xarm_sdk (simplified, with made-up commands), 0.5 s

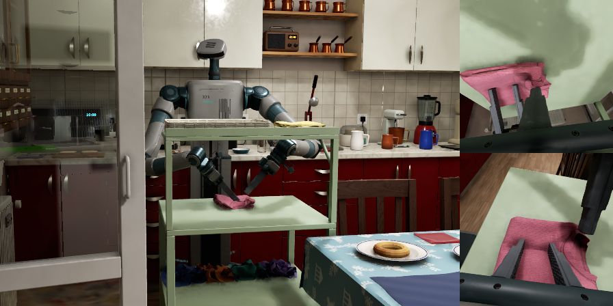R 569 6 825, 0 67 -74, 100 0 1, 50. L 652 45 871, 2 -67 -74, 100 0 3, 0. Base. Camera 2793 -467 1301, -97 20 -12, 20 98 1
right.set_servo_cartesian([568.7, 6.1, 825.0, 179.4, -42.2, 90.6])
right.set_gripper_position(333)
left.set_servo_cartesian([652.3, 44.6, 871.1, 177.3, 42.0, 88.0])
left.set_gripper_position(0)
base.move(0.0, 0.0, 0.0)

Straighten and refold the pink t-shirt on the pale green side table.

right.set_servo_cartesian([568.7, 5.8, 825.0, 180.4, -41.9, 90.0])
left.set_servo_cartesian([653.2, 44.9, 865.9, 177.4, 42.0, 88.0])
base.move(0.0, 0.1, 0.0)
